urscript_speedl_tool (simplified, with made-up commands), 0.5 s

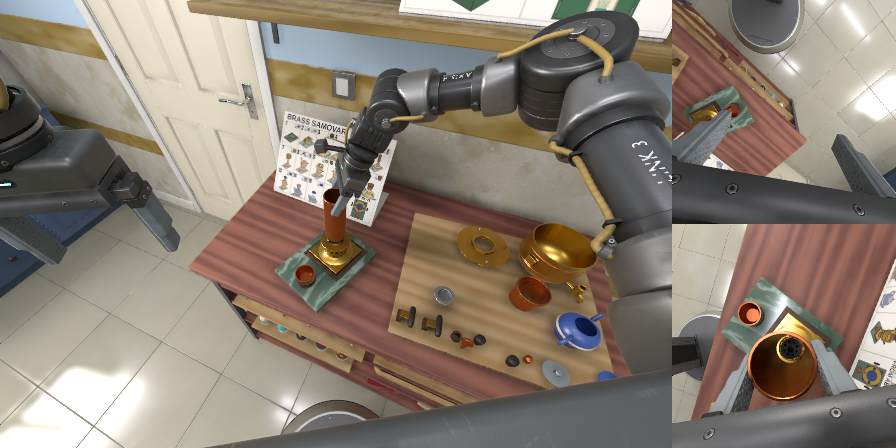R -3 481 477, -37 93 -4, -11 0 99, 58. L -242 234 167, 0 100 0, -99 0 -13, 110. Camera 1536, 0 77 64, 100 0 0

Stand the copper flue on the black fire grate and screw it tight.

right: speedl(in_tool([-0.008, -0.002, 0.018, 0.00, 0.00, 0.00]), a=5)
right: rq_move(145)
left: speedl(in_tool([0.000, 0.000, 0.000, 0.00, 0.00, 0.00]), a=5)
left: rq_move(0)
